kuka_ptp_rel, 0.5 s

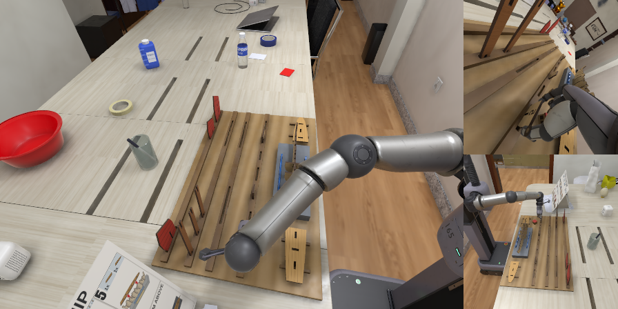R joints 99 -9 54 51 -80 -97 143, 550 12 56, 0 0 -100, 0 -100 0, 34, tips 13 8 104, 13 71 105, 5 37 54, -8 35 48. Torso joints 691. Base. Camera 495 294 711, 17 -66 -73, -98 -20 -5

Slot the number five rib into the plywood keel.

PTP_REL {A1 10.89, A2 6.84, A3 2.58, A4 14.20, A5 -0.40, A6 0.07, A7 -4.93}
GRIP(19.3)
SET_middle({middle_x 0.0, middle_y 1.0, middle_z -0.5})
